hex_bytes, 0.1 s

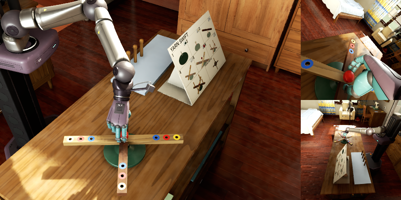R -85 868 716, 1 100 1, -16 2 -99, 44, tips 15 17 124, 24 76 125, 6 75 125, -10 39 64, -21 39 59. Camera 979, 1 69 72, 100 -2 0

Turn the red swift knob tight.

7F77F98018097FA61E8AE8008008008008008008008008008007FE811800800800
